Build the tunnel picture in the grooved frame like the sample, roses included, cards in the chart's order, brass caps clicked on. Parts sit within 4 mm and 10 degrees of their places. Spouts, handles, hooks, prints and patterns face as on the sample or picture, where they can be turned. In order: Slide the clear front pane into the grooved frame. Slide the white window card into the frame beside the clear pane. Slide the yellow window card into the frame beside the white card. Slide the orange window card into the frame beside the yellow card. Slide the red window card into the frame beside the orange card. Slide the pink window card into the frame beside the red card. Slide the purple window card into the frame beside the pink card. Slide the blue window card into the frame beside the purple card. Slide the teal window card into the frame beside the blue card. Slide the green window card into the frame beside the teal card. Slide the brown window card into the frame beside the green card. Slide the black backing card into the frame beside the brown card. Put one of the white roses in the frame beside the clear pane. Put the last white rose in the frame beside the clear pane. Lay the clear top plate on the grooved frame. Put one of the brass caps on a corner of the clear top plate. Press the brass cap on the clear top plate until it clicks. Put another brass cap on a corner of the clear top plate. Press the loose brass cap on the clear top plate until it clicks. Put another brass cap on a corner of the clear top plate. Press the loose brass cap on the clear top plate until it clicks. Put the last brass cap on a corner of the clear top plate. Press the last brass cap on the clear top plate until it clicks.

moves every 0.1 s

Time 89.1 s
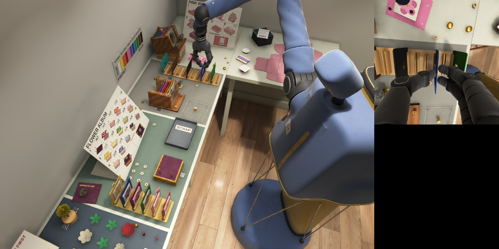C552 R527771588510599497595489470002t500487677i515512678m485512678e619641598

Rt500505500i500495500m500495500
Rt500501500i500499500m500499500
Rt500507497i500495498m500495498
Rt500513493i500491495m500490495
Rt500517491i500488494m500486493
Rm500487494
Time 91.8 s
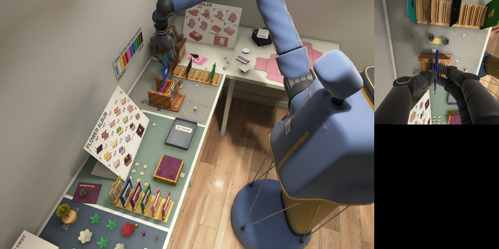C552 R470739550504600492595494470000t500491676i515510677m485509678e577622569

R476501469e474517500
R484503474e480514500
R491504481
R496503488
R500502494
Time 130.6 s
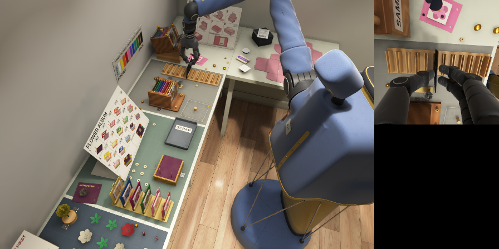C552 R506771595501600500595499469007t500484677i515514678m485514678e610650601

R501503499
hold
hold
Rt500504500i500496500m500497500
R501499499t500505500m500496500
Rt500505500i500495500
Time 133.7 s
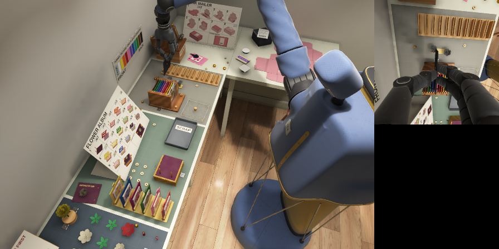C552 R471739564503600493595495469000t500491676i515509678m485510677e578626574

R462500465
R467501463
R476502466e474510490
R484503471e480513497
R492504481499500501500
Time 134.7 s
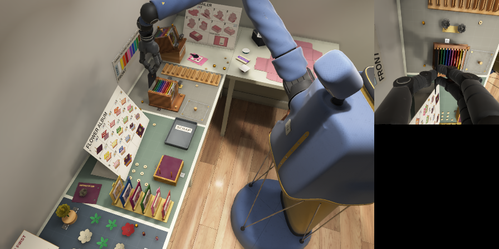C552 R453742543502600492595495469000t500491676i515509678m485510677e560629564

hold
hold
hold
R502499499
R503502499
R503504499
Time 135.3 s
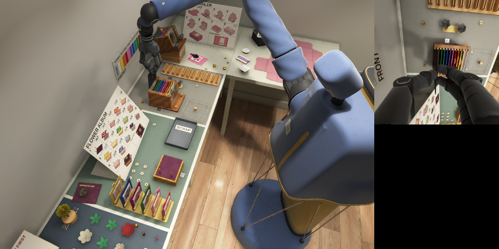C552 R453743543502600492595496469000t500491676i515509678m485510677e560629565

R502504499
R501503500
R501503501
R502503501
R502503500501500499500
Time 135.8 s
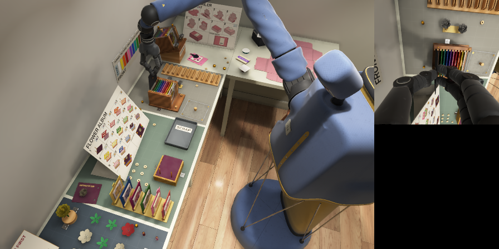C552 R453746543502600492595495469000t500491676i515509678m485510677e560631566

R501503499502500499500
hold
hold
hold
hold
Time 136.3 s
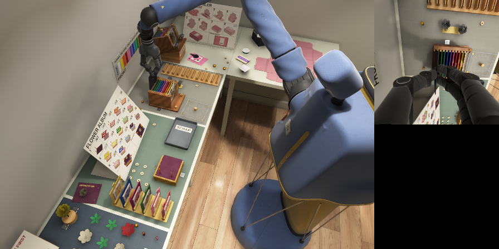C552 R453747544503600493595495469000t500491676i515509678m485510677e559631565

R500506496503500499500e489510499
R499515493505500498500e482517499
R499529494505500499500e480521501
R500537496
R501533498501500500500
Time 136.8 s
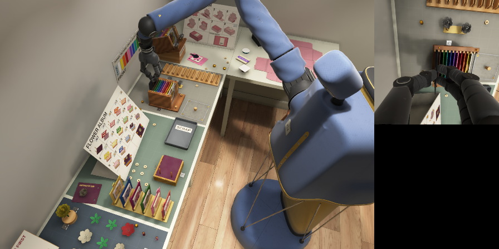C552 R453759542505600499595495469000t500491676i515509678m485510677e553638565

R502521499
R502509498
R502503498
hold
hold
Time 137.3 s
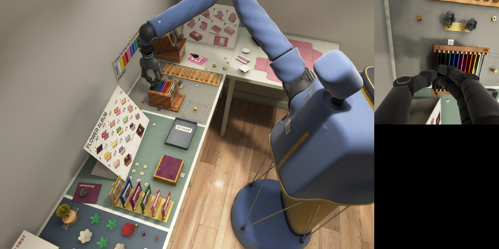C552 R453766542505600499595495469000t500491676i515509678m485510677e551640566

hold
Rt500508497i500493497m500494498
Rt500499500i500499500m500499500
Rt500499500i500502500m500501500
Rt500498500i500503500m500503500
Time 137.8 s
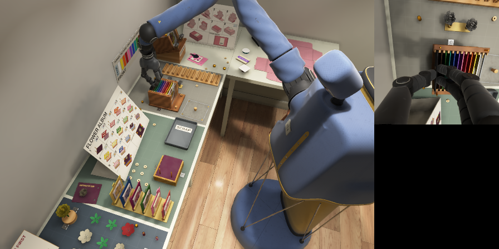C552 R453766542505600499595495469000t500488677i515510678m485510678e551640566

Rt500498499i500503499m500504499
Rm500503500
Rt500498500i500502500
Rt500498501
R501494499
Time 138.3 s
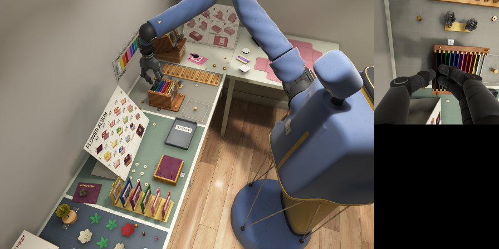C552 R453766542505600499595495469005t500486676i515514677m485514678e551640566

R501485499t500498500
R502477502500504500500t500491500i500509501m500508501
R506474506500511500500t500483500i500517501m500516501
R509476512500516500500i500515500m500515500
R513480518500518500500
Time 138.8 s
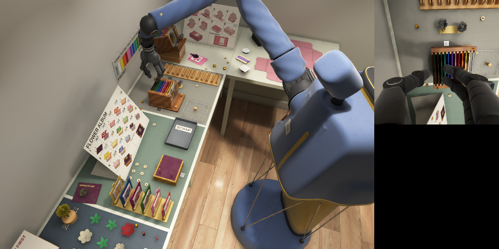C552 R455755545504600498590495456033t500471677i515527678m485526678e556637567

R515486522500519500500e516507519
R516492525501520500500e516511521
R516499525501519500500
R516504523501519500500
R516509523501519500500e514510516
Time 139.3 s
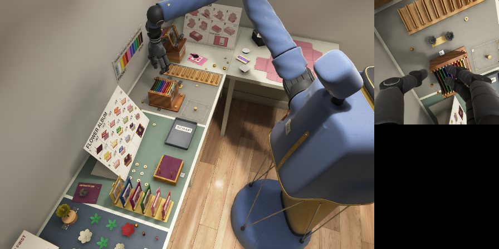C552 R463753558503600497568496427040t500468677i515530678m485530678e566641579

R515513522501519500500e513505511
R514515521501519500500e511508512
R514516520501519501500
R513518519500519501500
R512521517500519500500
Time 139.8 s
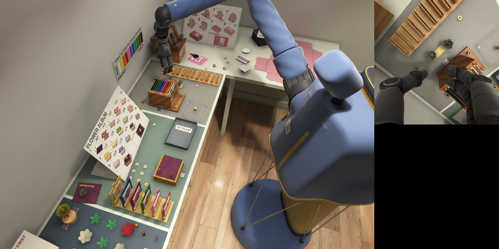C552 R470762570501600497538497408040t500468677i515530678m485530678e575647587

R510523514501519500500
R508523511501519500500
R507523509501519500500
R506522506501518500500
R505519503500513501500
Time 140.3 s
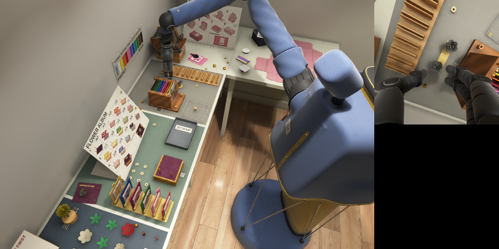C552 R473776576501600497504497400040t500468677i515530678m485530678e577656593

R503514501500506501500
R502508500
R501503499
hold
hold
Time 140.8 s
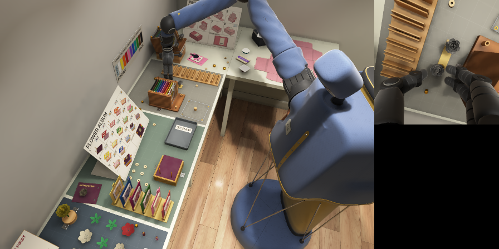C552 R474781576500600497498497400040t500468677i515530678m485530678e577659595

hold
hold
R500499499500491500500
R499500499500483500500
R499503499500480500500
R500506499500481500500
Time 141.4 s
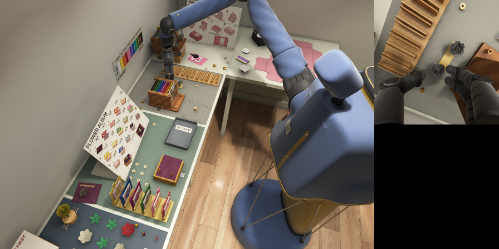C552 R473782577500600497518497402040t500468677i515530678m485530678e576657593

R502510499500488500500
R502512499e495510502
R501509499500499501500e496511503
R501505499t500505500i500496500m500496500
Ri500495500m500495500
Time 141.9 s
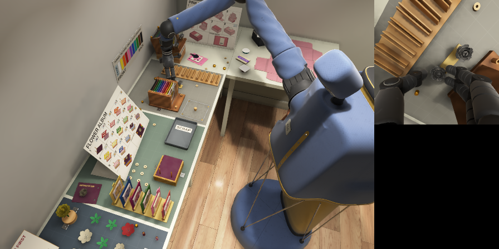C552 R473787577500600497529497404038t500469677i515530678m485530678e574659593

Rt500505500
Rt500505500i500495500m500495500
Rt500501500i500499500m500495500
Rt500502499m500499500
Rt500503498i500499499
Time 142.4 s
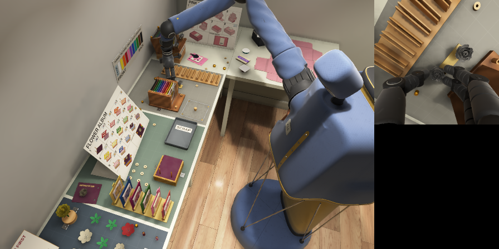C552 R473787577500600497529497404030t500473677i515526678m485525678e574659594

Rt500505498i500497499m500499499
Rt500504499
Rt500503500m500497499
hold
R501497499
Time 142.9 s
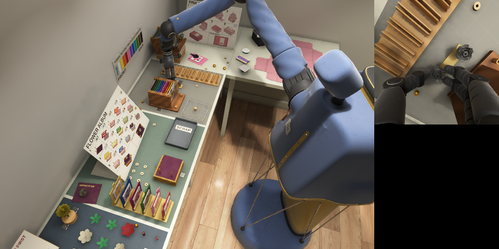C552 R473787577500600497529497404029t500474677i515526678m485526678e574659594

R501494499
R501490499
R501485499
R502481498
R506473495501502499500
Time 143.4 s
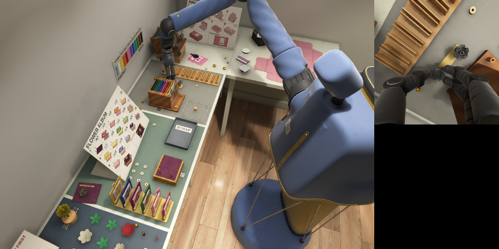C552 R473782576500600497529497404029t500474677i515526678m485526678e576657593

R511466491501504499500
R521464482500506500500
R532467475500508500500
R537472470500508500500e527502512
R537479466500508499500e523502510
